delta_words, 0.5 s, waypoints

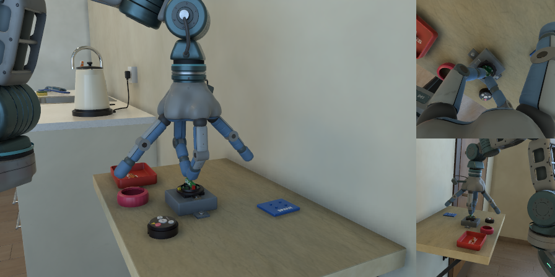R -33 183 591, 0 100 0, 43 0 -90, 4, tips 0 -12 156, 122 0 140, 0 10 155, -123 0 139. Base. Camera 250, 0 21 98, 100 0 0

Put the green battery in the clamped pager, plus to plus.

R close 4t500505499i498500502m500493498r504500503 B500500500
